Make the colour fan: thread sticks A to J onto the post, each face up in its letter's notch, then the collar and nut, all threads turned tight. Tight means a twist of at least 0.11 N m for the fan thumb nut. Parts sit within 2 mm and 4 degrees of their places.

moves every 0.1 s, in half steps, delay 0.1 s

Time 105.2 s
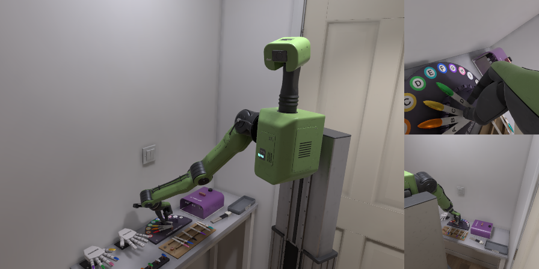C516 R456719593528596501530490595001t515535624i516557625m506544572r490540564e500639564

hold
R498498499
hold
hold
R502500499
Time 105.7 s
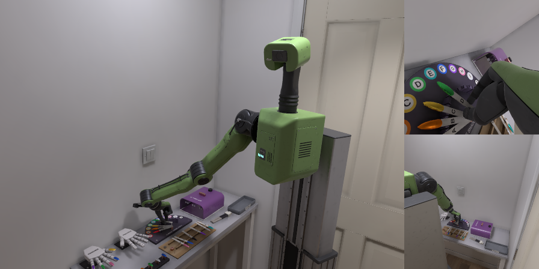C516 R456718594528596501530490595001t515535624i516557625m506544572r490540564e499638564

hold
hold
R500506500
R500510500498500501500
R500512500
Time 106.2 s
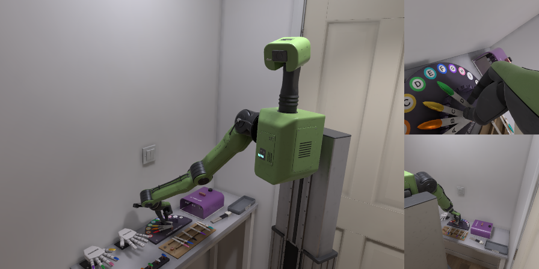C516 R456719594528596501530490595001t515535624i516557625m506544572r490540564e499638564

R500512500499500502500
hold
hold
hold
Rt501501500i500499500
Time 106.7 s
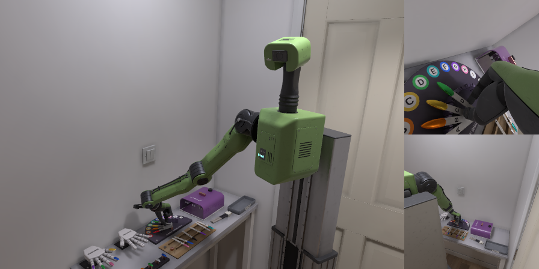C516 R456721594527596500530492595001t514535624i516558625m506544572r490540564e499638563

Rt500499500i500499500
Rt500498500i500501500
Rt500497500i500503500
Rt500495500i499504500
Rt500495501i499504500
